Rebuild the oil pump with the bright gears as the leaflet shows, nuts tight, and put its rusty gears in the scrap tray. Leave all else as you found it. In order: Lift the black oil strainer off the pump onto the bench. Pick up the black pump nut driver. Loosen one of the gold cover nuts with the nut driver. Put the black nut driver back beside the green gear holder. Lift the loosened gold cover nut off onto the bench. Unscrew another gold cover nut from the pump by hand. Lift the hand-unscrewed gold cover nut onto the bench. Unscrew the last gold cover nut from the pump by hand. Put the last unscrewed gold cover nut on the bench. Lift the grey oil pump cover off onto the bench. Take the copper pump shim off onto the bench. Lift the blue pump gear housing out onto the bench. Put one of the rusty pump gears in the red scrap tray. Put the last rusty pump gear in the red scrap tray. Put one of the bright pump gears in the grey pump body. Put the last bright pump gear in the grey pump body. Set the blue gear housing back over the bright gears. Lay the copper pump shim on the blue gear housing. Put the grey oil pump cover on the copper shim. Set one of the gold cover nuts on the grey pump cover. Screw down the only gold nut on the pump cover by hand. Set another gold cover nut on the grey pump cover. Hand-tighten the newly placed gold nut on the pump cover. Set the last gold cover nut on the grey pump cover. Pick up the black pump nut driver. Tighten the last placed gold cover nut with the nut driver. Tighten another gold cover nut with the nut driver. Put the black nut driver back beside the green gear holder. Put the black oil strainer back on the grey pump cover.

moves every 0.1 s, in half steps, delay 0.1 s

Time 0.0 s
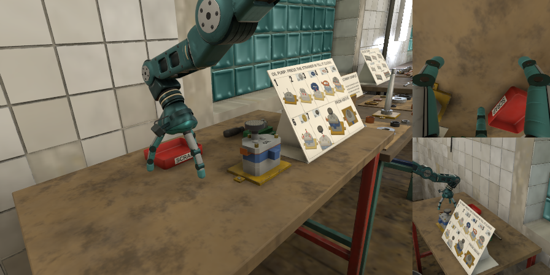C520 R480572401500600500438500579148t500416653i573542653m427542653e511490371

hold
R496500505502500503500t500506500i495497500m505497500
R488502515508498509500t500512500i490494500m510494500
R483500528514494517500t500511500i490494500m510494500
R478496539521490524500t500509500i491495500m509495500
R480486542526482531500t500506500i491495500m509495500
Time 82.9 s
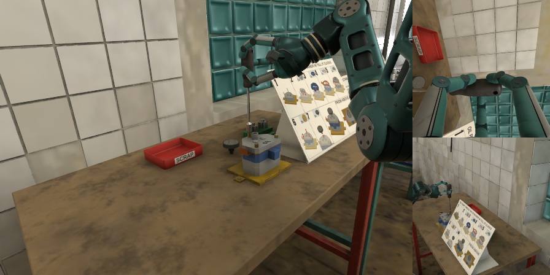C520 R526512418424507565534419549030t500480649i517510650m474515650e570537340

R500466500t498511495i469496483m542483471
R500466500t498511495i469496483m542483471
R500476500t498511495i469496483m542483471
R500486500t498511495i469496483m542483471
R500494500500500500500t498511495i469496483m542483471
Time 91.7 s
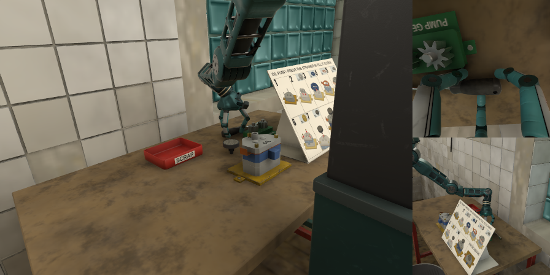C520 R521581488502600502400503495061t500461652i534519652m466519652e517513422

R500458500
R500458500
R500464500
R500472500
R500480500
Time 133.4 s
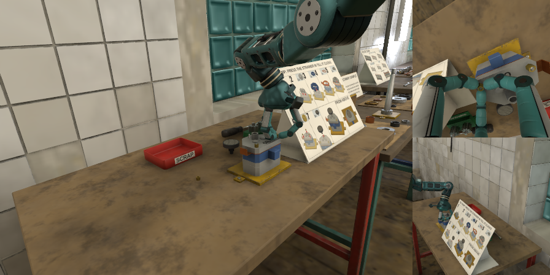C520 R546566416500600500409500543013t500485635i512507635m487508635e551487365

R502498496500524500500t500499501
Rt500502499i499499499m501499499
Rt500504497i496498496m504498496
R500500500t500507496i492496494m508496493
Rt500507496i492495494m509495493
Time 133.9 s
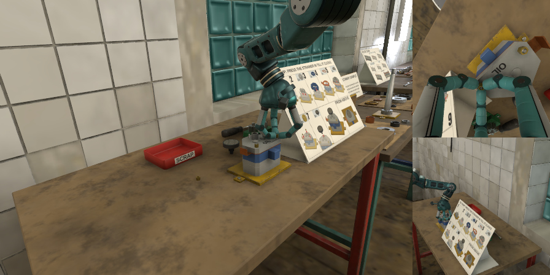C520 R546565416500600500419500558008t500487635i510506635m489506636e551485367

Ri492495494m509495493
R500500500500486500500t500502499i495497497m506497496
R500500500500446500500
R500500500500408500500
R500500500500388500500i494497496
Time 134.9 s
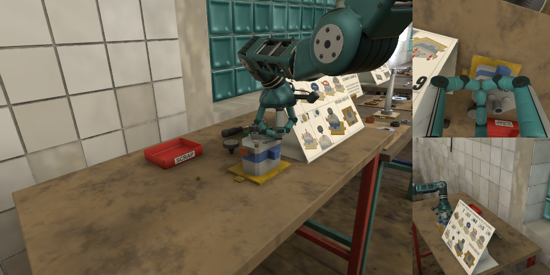C520 R546565416500600500415500447006t500489634i509505635m490506636e555506345

R500500500500550500500t500498500i501501500m499501500
R497502499500594500500t500498499i502501499m499501499
R498500501500614500500t500498500i502501500m499501499
R500500500500616500500t500498500
R502498499499616498500
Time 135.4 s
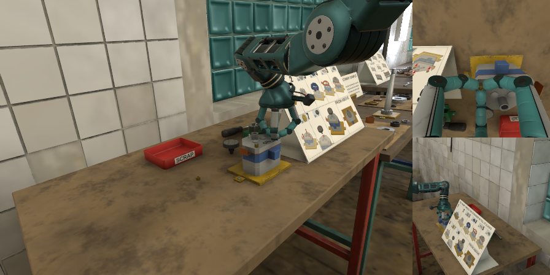C520 R546566416499600500400499504011t500486634i511507635m488507635e551496357

R502498499499602498500t500499502i498499501m502499501
R503496501499564498500t500499502m503498501
R502498499500512500500i498499501
R500500500499450503500t500502499i498499498m502499498
R499500498498406501500t500505497i495497495m505497495
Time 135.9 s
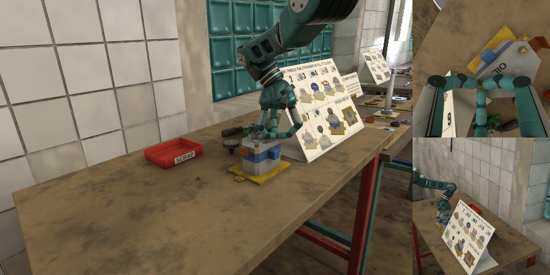C520 R546565416500600500415500553010t500484636i511506636m489506637e551489364

R501500497500386500500t500508495i491495492m508495492
R502500499502384499500t500506496i492495494m507496494
R502500499502384499500t500506497i492495495m508495495
R502498499502396499500t500504498i495497497m505497497
R503498501502436499500t500501499i499499499m501499499
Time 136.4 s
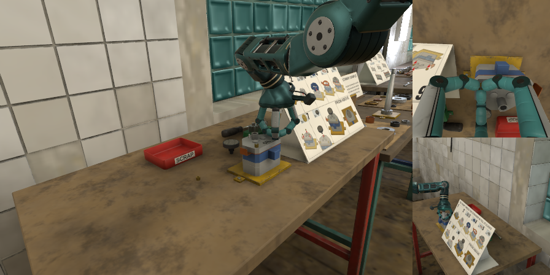C520 R546566416500600499409500459006t500488635i509505634m490506635e555505346

R503500501503488501500t500499500i500500499m500500499
R500500500501550502500i501501499m499500499
R500500500500594500500t500498500i502501499m499501499
R498500501500614500500t500498500i502501500
R501500502500616500500
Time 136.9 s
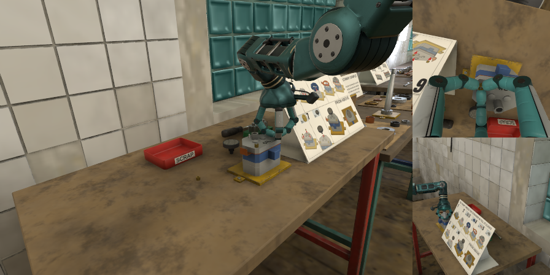C520 R546566416500600500401500483010t500486635i511506634m488507635e552499353

R501500502500614500500
R503498501499602498500t500503502i499499503m498501502
R502496499499564498500t500504502i498499502
R502496499498512501500t500499501i501501501m499501501
R500500500498450501500t500502498i497498497m505497498
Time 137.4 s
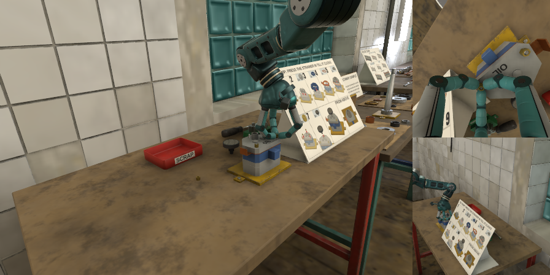C520 R546565416500600500418500558010t500488637i511506637m487508636e551486366

R500500500500406500500t500503497i495497496m507496496
R499500498500386500500t500504497i494497496
R501500497500384500500t500504498i494497496m505497497
R502500499500384500500t500504497i494496495m506497496
R502500499502398499500t500503498i496498497m504498497
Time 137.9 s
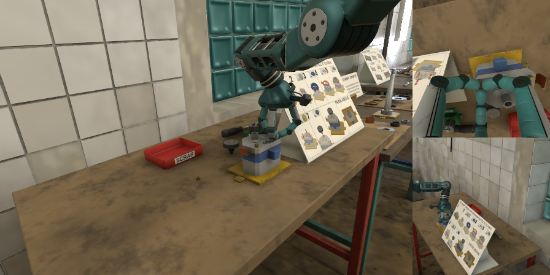C520 R546565416500600499402499478006t500488635i509505635m490506635e554502350

R502498499503438501500t500500499i499499499m501499499
R500500500503490501500t500499500i501500500m499500500
R500500500501550502500t500498500i502501500m499501500
R500500500500592500500t500498500i502501500m499501500
R498500501500612500500t500498500i502501500m499501500
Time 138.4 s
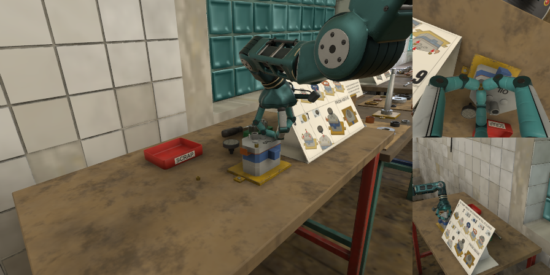C520 R546565416500600500407500464009t500487635i511506635m488507635e553502350

R498500501500616500500
R500498500500616500500t500499500
R503498501499602498500t500503501i498499501m502499501
R503498501499562498500t500501500i499499500m501499500
R502498499498512501500t500500501i501500501m499500501
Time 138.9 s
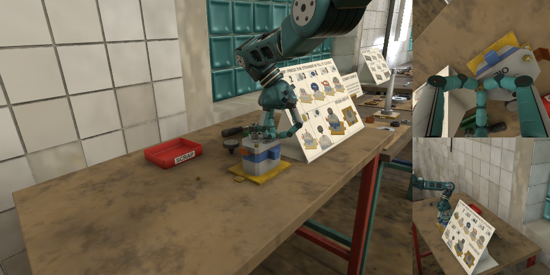C520 R546566416500600500416500555010t500486636i511507636m488507636e551485367

R499500498498450501500t500500501i500500501m500500501
R500500500500406500500t500502499i497498498m503498498
R499500498500388500500t500506497i493496495m507496495
R501500497500384500500t500508495i490494493m510494493
R502500499500384500500
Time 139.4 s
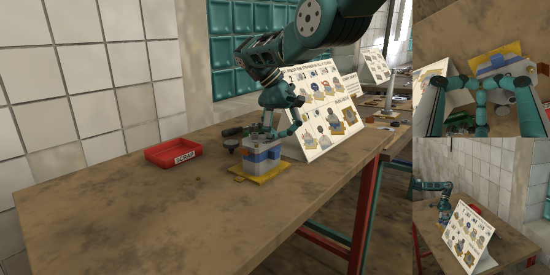C520 R546565416499600499400499498007t500488636i510506635m490506635e552499353

R502498499502398499500t500504497i495497496m505497496
R502498499503436501500t500500499i499500499m501499499
R500500500503488501500t500499500i501500500m499500500
R500500500501550502500t500498500i501501500
R500500500500594500500t500498501i502501500m499501500
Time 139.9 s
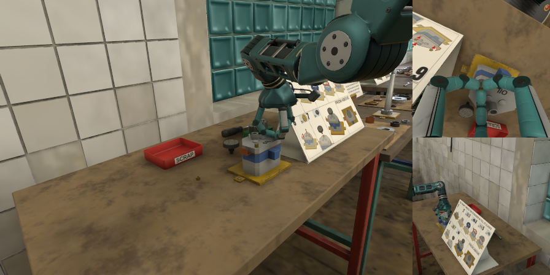C520 R546565416500600500414500449008t500487636i510506635m489506636e555505347

R498500501500612500500t500497500i503501500m498501500
R498500501499616498500m498501499
R501500502499614498500
R503496501500602500500t500504500i498499501m503498501
R503496498500562500500i497498501m503498501
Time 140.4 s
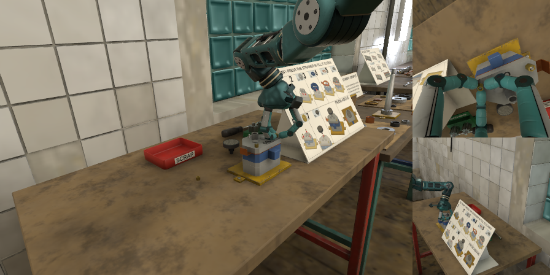C520 R546566416500600500409500542014t500484636i513507635m487508635e551488365

R502498499500512500500t500504501m503498501
R500500500498450501500t500501500i499499499m501499499
R499502498500406500500t500502498i496498497m504498497
R499500498500386500500t500504496i494496495m506497495
R499500498500384500500t500505496i493496495m507496495
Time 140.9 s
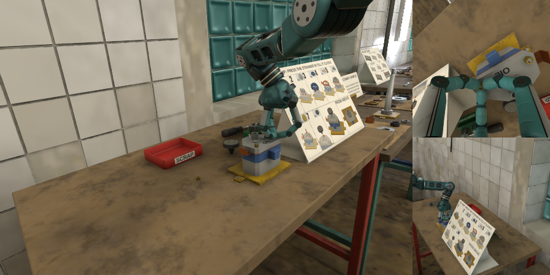C520 R546565416499600500402499519007t500488636i510506636m489506636e552496357

R500500500500384500500t500505496i493496494m508496494
R502498499502396499500t500503498i495497497m505497497
R502498499503434498500t500501500i499499500m501499500
R500498500502488499500t500499500i501500500m499500500
R499500498501550502500t500498500i502501500m499501500
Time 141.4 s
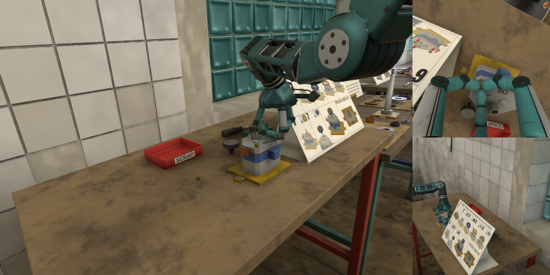C520 R546565416500600500417500444007t500488636i510506636m489506636e555506345

R500500500501592502500t500497499i502501499m498501499
R498500501500612500500t500497500i503502500m498501500
R499500503499616498500i502501500m498501500
R501498502499616498500i502501500
R503498501500604500500t500503501i497499501m503498501
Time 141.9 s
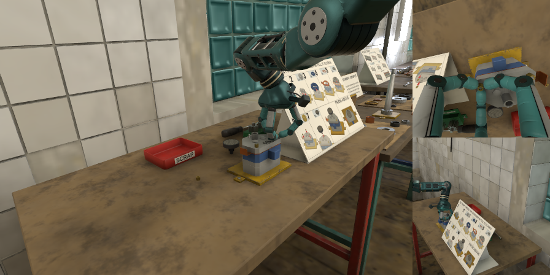C520 R546566416500600500403500524014t500485636i513507635m487508636e551491361

R502498499500562500500t500501500i499499500m501499499
R502498499500524500500t500500501i501500501m500500501
Rt500501500i500500501m501500500
Rt500503499i496498498m504497498
Rt500506496i492495494m509495494
